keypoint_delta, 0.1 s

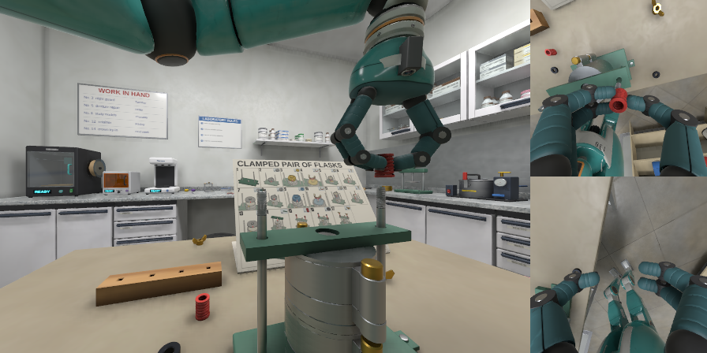R 390 87 113, 0 100 1, 56 1 -83, 48, tips 0 -33 130, 12 33 131, -12 32 131. L 145 -6 217, -6 100 1, 99 6 -8, 12, tips 0 17 129, 12 -12 131, -12 -12 130. Base. Head 21 0. Camera 214, 0 0 100, 100 0 0

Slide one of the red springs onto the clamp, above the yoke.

R500500500502500496497500504t500500500i500500500m500500500 L499502499486499503509501501t500495498i500505498m500503498 B500500500
